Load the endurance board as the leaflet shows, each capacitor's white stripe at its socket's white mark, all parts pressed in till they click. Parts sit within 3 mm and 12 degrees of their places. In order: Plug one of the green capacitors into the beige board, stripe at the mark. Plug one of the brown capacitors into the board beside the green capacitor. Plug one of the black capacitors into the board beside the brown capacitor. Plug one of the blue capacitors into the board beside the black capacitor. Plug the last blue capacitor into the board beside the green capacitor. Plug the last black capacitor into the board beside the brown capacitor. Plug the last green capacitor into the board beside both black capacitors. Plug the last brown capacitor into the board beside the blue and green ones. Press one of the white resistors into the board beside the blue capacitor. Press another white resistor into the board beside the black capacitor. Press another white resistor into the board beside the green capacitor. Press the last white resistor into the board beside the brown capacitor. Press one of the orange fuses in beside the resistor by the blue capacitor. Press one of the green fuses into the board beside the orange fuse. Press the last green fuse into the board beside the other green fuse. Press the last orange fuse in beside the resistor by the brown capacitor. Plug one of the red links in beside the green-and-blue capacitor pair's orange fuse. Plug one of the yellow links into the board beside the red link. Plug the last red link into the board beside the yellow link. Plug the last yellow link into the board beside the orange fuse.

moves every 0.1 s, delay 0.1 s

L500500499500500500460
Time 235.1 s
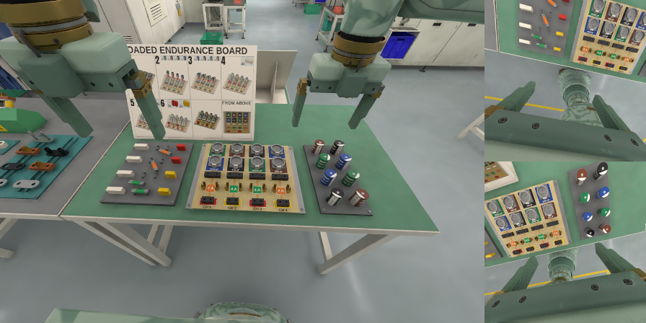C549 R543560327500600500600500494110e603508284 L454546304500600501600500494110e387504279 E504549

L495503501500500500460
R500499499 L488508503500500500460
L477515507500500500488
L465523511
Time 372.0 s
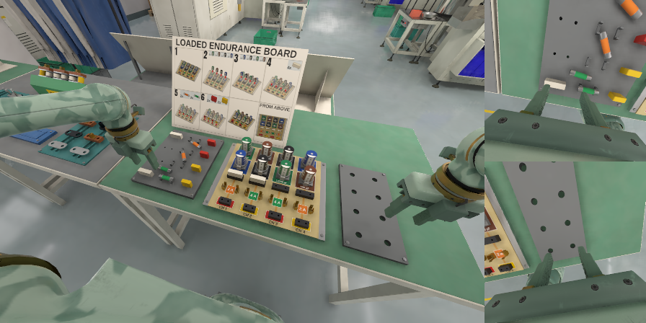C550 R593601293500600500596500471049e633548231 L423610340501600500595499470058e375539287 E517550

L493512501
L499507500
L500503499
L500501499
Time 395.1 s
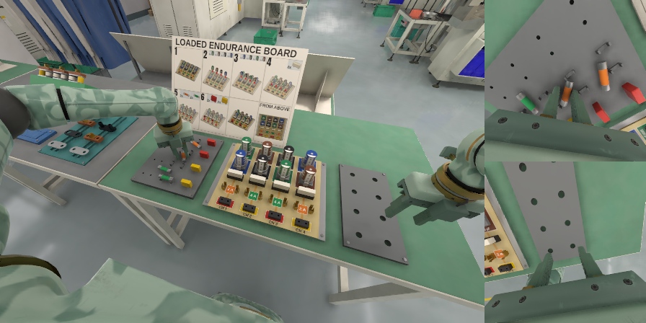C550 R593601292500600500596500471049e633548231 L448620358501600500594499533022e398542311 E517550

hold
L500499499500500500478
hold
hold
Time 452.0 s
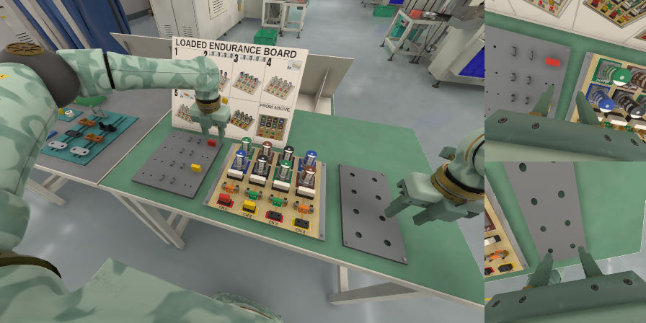C550 R593601293500600500596500471049e633548231 L477604366501600500596499471043e421535322 E517550

L488516522
L496516510
L500512502
L501507499
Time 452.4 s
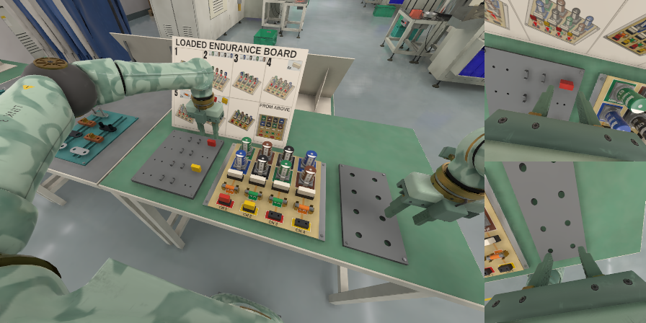C550 R593601293500600500596500471049e633548231 L472611375500600500595500470043e424539323 E517550

L500503499
hold
hold
hold
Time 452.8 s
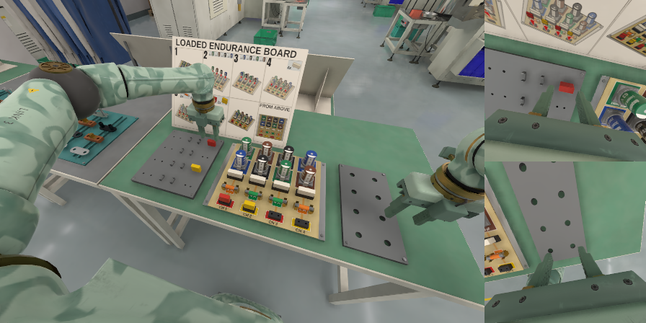C550 R593601293500600500596500471049e633548231 L472612375500600500595500470043e424540323 E517550

L500500500
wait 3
L501504499499500500500
L502509499
L502512499
L501513499
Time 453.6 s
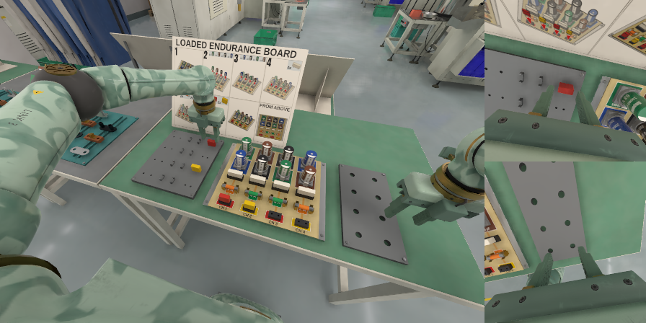C550 R593601293500600500596500471049e633548231 L473615374500600499595500470043e425542323 E517550

L500513499
L499511500
L500506500
L500503499
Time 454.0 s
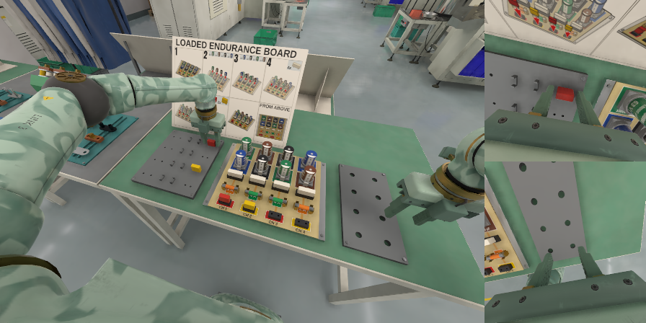C550 R593601293500600500596500471049e633548231 L473620374500600499595500470043e426544323 E517550

hold
hold
L500499500
L500499500500500500460
L500499500500500500460
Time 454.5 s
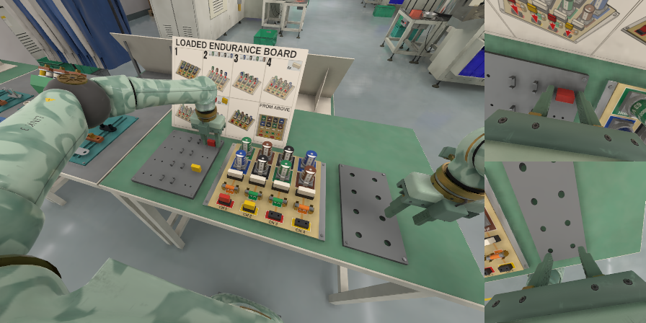C550 R593601293500600500596500471049e633548231 L473621374500600499595500470043e426545323 E517550

L500499500500500500468
hold
L500497499
L500493499
